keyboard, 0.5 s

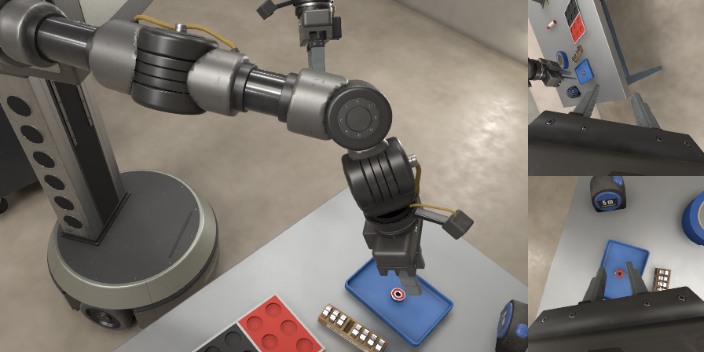R 222 630 381, 40 91 -13, -31 0 -95, 36. L 97 539 710, 7 78 -62, 1 62 78, 57. Camera 1554, 0 74 67, 100 0 0

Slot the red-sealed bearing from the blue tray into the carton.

L> x3
